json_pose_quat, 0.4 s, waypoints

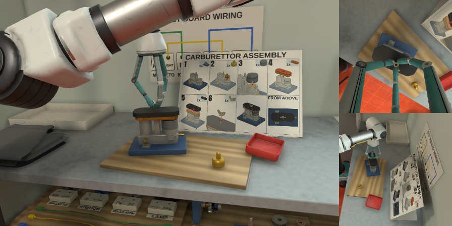R 421 -333 153, 0 0 -100, 5 -100 0, 10, tips 0 -11 198, 12 5 199, -9 6 199. Base. Camera -323 -539 370, 93 21 -31, 20 -98 -6
{"arm": {"position": [0.421, -0.333, 0.153], "rotation": [0.000, 1.000, 0.027, -0.002], "gripper": 0.010, "thumb": [0.000, -0.011, 0.198], "index": [0.012, 0.005, 0.199], "middle": [-0.009, 0.006, 0.199]}, "base": [0.000, 0.000, 0.000]}

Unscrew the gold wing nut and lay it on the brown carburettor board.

{"arm": {"position": [0.421, -0.333, 0.164], "rotation": [0.000, 0.999, 0.032, -0.002], "gripper": 0.000, "thumb": [0.000, -0.009, 0.198], "index": [0.003, 0.003, 0.196], "middle": [-0.003, 0.005, 0.197]}}
